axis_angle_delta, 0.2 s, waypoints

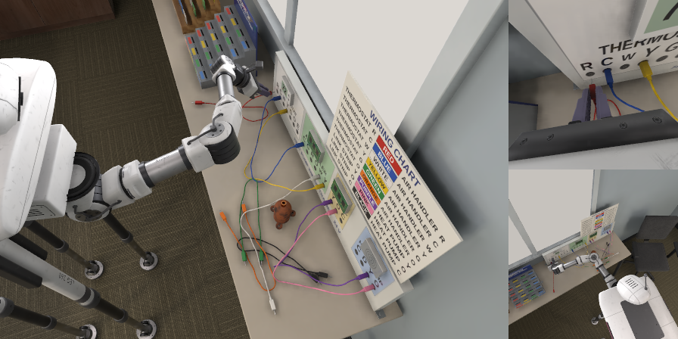R 767 468 878, 68 14 -72, 20 -98 0, 11. Base. Camera 609 -462 1850, 6 52 -85, 99 -12 0

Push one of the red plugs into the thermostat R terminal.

position: 0.7 0.1 0.0; rotation: -0.15 0.93 -0.33 1.1; gripper: 0.0
base: 0.0 0.0 0.0
